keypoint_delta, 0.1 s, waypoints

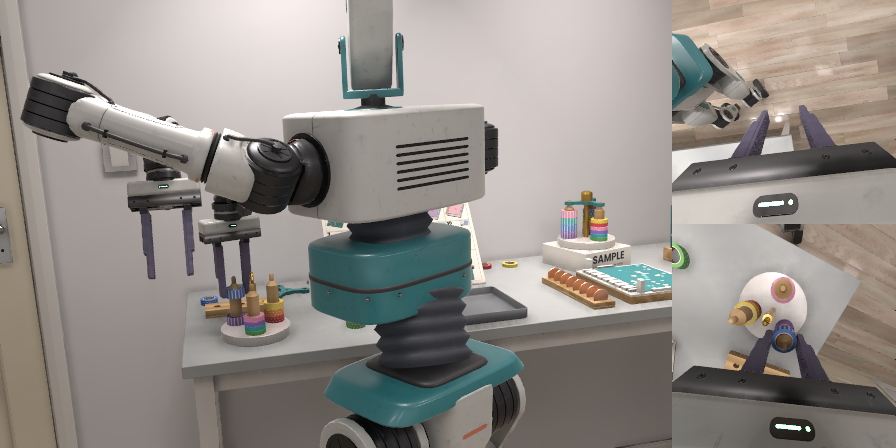R -250 409 1427, 0 100 -1, -90 0 -44, 43. L -316 289 1158, 7 94 -34, -98 0 -19, 56. Base. Camera 509, -1 19 98, 100 5 0

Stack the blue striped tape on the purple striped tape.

R500542499488500496513501508 L500499500 B500500500
